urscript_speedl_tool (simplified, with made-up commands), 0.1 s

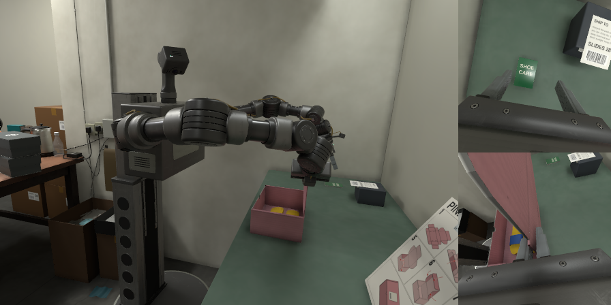R 268 289 849, 18 62 77, 97 0 -24, 8. L 566 373 1375, 39 92 -12, -28 0 -96, 84. Base. Camera 493, 1 23 97, 100 -3 0

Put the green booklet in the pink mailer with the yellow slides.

right: speedl(in_tool([0.000, 0.000, 0.000, 0.00, 0.00, 0.00]), a=5)
right: rq_move(242)
left: speedl(in_tool([-0.082, -0.010, 0.189, 0.00, 0.00, 0.00]), a=5)
left: rq_move(60)
set_base([0.000, 0.000, 0.00])
